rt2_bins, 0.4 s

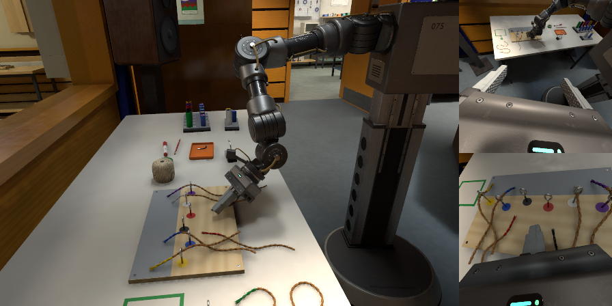R 448 -702 30, 33 -69 -64, -90 -43 0, 0. L 541 59 457, -21 -82 -53, -96 28 -7, 110. Camera 1092 -618 492, -91 -7 -42, -6 100 -2

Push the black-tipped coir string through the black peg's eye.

0 120 132 130 128 128 127 209 128 128 128 128 128 128 0
